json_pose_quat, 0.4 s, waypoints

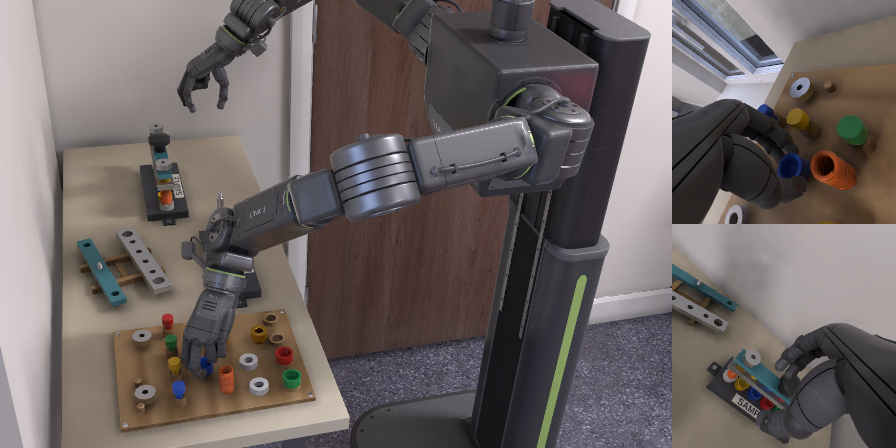R 494 -310 214, 0 0 -100, 100 0 0, 40, tips 13 13 104, 20 66 105, 5 66 105, -9 34 55, -18 32 50. L 576 191 23, 0 0 -100, -57 -82 0, 18, tips 13 -22 104, 21 -53 105, 5 -55 105, -8 -33 49, -18 -33 45. Base. Camera 666 1125 856, -25 -81 -53, -96 27 4
{"right": {"position": [0.494, -0.310, 0.214], "rotation": [0.002, 0.706, 0.709, 0.001], "gripper": 0.040, "thumb": [0.013, 0.013, 0.104], "index": [0.020, 0.066, 0.105], "middle": [0.005, 0.066, 0.105], "ring": [-0.009, 0.034, 0.055], "little": [-0.018, 0.032, 0.050]}, "left": {"position": [0.576, 0.191, 0.023], "rotation": [0.002, 0.954, -0.298, -0.001], "gripper": 0.018, "thumb": [0.013, -0.022, 0.104], "index": [0.021, -0.053, 0.105], "middle": [0.005, -0.055, 0.105], "ring": [-0.008, -0.033, 0.049], "little": [-0.018, -0.033, 0.045]}, "base": [0.000, 0.000, 0.000]}

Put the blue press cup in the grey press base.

{"right": {"thumb": [0.013, 0.013, 0.105], "little": [-0.017, 0.032, 0.050]}, "left": {"position": [0.572, 0.179, 0.057], "rotation": [0.002, 0.948, -0.319, -0.002], "gripper": 0.003, "thumb": [0.014, -0.037, 0.100], "index": [0.019, -0.046, 0.103], "middle": [0.005, -0.048, 0.103], "little": [-0.018, -0.034, 0.044]}}
